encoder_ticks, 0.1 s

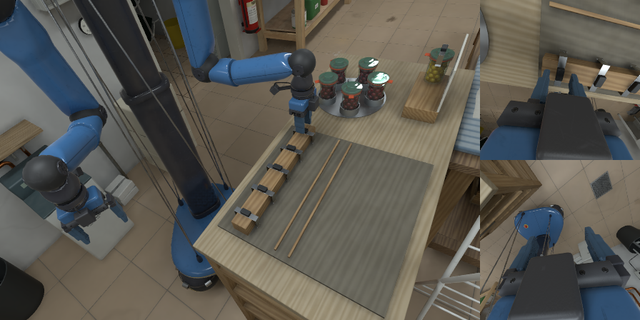R joints 17 -16 128 0 -112 -17, 315 -288 135, 0 0 -100, 0 -100 0, 94. L joints 35 -12 114 0 -102 -10, 310 375 80, 0 0 -100, 42 -91 0, 40. Torso joints 830. Base. Camera 871 -75 719, -65 23 -73, 51 84 -19
2243,1867,3499,2049,779,1854,94,2444,1912,3348,2050,886,1937,40,830,0,0,2048

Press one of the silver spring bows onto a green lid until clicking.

2242,1867,3499,2048,779,1854,94,2444,1910,3328,2050,907,1938,40,830,0,0,2048
